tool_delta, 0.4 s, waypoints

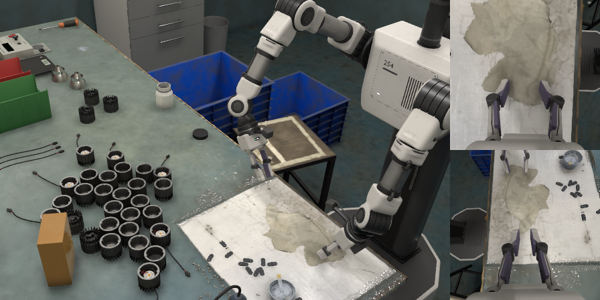R 155 932 1145, 37 79 -49, -80 0 -60, 20. L 338 1035 947, -27 90 35, 80 1 60, 59. Camera 1060, 2 59 80, 100 -4 0

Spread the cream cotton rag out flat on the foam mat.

R496500494500498496500 L499501500499499499499
